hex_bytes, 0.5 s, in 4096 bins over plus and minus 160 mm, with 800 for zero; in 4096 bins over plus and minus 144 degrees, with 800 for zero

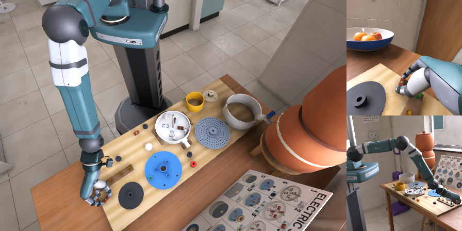R -252 715 53, 43 83 -36, -63 0 -77, 11, tips 16 27 124, 15 63 125, 6 43 72. Base. Camera 748, 1 86 52, 100 -2 0

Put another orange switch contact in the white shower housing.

9584426678278017D3FFF8047EA8067FC82A8118028057BD800800800
